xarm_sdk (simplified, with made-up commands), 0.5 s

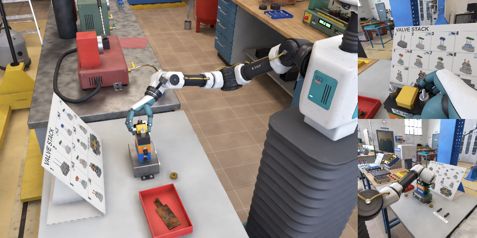R 546 -380 984, 21 66 -72, 97 -21 10, 41, tips 16 20 125, 21 76 125, 4 75 126, -12 74 121, -29 71 110. Base. Camera 906 539 1725, -41 -71 -58, -88 48 2
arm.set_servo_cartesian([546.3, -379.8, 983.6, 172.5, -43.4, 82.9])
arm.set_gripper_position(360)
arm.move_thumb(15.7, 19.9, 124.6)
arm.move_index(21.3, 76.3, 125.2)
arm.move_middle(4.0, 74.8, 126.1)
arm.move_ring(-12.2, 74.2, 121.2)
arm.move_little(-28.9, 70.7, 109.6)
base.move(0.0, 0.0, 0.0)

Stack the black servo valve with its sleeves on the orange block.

arm.set_servo_cartesian([545.8, -379.1, 982.6, 172.8, -43.6, 82.7])
arm.set_gripper_position(695)
arm.move_thumb(15.6, 2.7, 123.9)
arm.move_index(20.9, 100.8, 123.9)
arm.move_middle(4.1, 89.9, 125.1)
arm.move_ring(-12.3, 89.2, 121.3)
arm.move_little(-28.8, 87.6, 109.7)
